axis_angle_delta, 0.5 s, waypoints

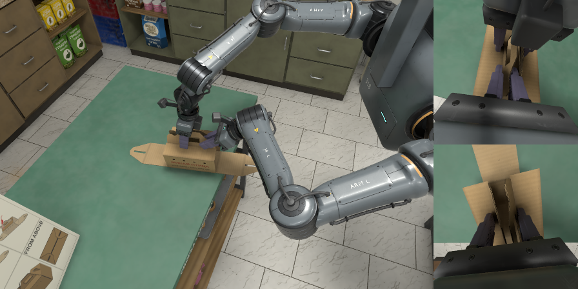R 633 -64 111, 13 -3 -99, -19 -98 0, 46. L 566 -43 118, 75 -17 -64, -20 -98 3, 15. Base. Camera 504 636 919, 2 -64 -77, -100 -1 -2

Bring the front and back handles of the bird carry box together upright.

right position: 0.0 0.0 0.0; rotation: 0.83 0.06 -0.55 0.1; gripper: 4.5
left position: -4.2 0.7 2.7; rotation: 0.62 0.78 -0.08 3.8; gripper: 1.6
base: 0.0 0.0 0.0
